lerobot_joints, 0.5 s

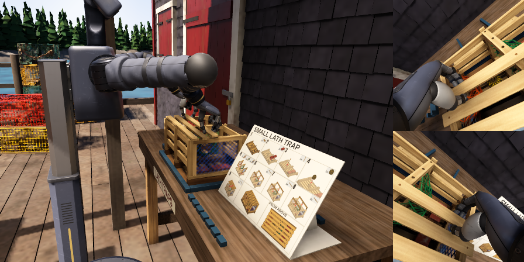R joints 99 51 -110 133 48 -76 92, 459 -163 221, -2 0 -100, 100 -4 -2, 21, tips 15 29 124, 24 65 125, 7 65 125, -10 43 56, -22 42 51. L joints 97 42 -107 128 50 -76 93, 467 114 220, -2 0 -100, -100 3 2, 21, tips 15 -29 124, 24 -64 125, 6 -64 125, -10 -43 56, -22 -42 51. Torso joints 821. Base. Camera -21 -1225 545, 36 89 -27, 93 -37 2
{"right_j1.pos": 99.0, "right_j2.pos": 50.8, "right_j3.pos": -109.6, "right_j4.pos": 132.6, "right_j5.pos": 48.4, "right_j6.pos": -75.8, "right_j7.pos": 92.4, "right_grip.pos": 22, "right_thumb_x.pos": 15.1, "right_thumb_y.pos": 29.0, "right_thumb_z.pos": 124.0, "right_index_x.pos": 23.7, "right_index_y.pos": 64.7, "right_index_z.pos": 125.4, "right_middle_x.pos": 7.0, "right_middle_y.pos": 64.9, "right_middle_z.pos": 124.9, "right_ring_x.pos": -10.3, "right_ring_y.pos": 42.6, "right_ring_z.pos": 56.2, "right_little_x.pos": -21.9, "right_little_y.pos": 41.5, "right_little_z.pos": 51.0, "left_j1.pos": 97.2, "left_j2.pos": 42.2, "left_j3.pos": -106.9, "left_j4.pos": 128.4, "left_j5.pos": 50.0, "left_j6.pos": -75.9, "left_j7.pos": 92.7, "left_grip.pos": 22, "left_thumb_x.pos": 15.1, "left_thumb_y.pos": -28.5, "left_thumb_z.pos": 124.3, "left_index_x.pos": 23.7, "left_index_y.pos": -64.1, "left_index_z.pos": 125.5, "left_middle_x.pos": 6.2, "left_middle_y.pos": -64.4, "left_middle_z.pos": 125.3, "left_ring_x.pos": -9.8, "left_ring_y.pos": -42.9, "left_ring_z.pos": 56.0, "left_little_x.pos": -21.8, "left_little_y.pos": -42.3, "left_little_z.pos": 50.8, "t1.pos": 820.8, "forward.pos": 0.0, "left.pos": 0.0, "turn_left.pos": 0.0}

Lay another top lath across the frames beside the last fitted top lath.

{"right_j1.pos": 98.2, "right_j2.pos": 50.8, "right_j3.pos": -109.9, "right_j4.pos": 132.6, "right_j5.pos": 47.4, "right_j6.pos": -75.6, "right_j7.pos": 92.8, "right_grip.pos": 27, "right_thumb_x.pos": 15.3, "right_thumb_y.pos": 25.6, "right_thumb_z.pos": 124.3, "right_index_x.pos": 23.9, "right_index_y.pos": 67.5, "right_index_z.pos": 125.5, "right_middle_x.pos": 6.8, "right_middle_y.pos": 67.8, "right_middle_z.pos": 125.0, "right_ring_x.pos": -10.6, "right_ring_y.pos": 42.1, "right_ring_z.pos": 55.9, "right_little_x.pos": -21.5, "right_little_y.pos": 41.5, "right_little_z.pos": 51.0, "left_j1.pos": 96.5, "left_j2.pos": 42.2, "left_j3.pos": -107.2, "left_j4.pos": 128.5, "left_j5.pos": 49.0, "left_j6.pos": -75.8, "left_j7.pos": 93.1, "left_grip.pos": 27, "left_thumb_x.pos": 15.0, "left_thumb_y.pos": -25.2, "left_thumb_z.pos": 124.6, "left_index_x.pos": 24.0, "left_index_y.pos": -67.2, "left_index_z.pos": 125.6, "left_middle_x.pos": 6.4, "left_middle_y.pos": -67.5, "left_middle_z.pos": 125.4, "left_ring_x.pos": -10.0, "left_ring_y.pos": -42.8, "left_ring_z.pos": 55.9, "left_little_x.pos": -21.2, "left_little_y.pos": -41.4, "left_little_z.pos": 51.4, "t1.pos": 820.8, "forward.pos": 0.1, "left.pos": 0.0, "turn_left.pos": 0.0}
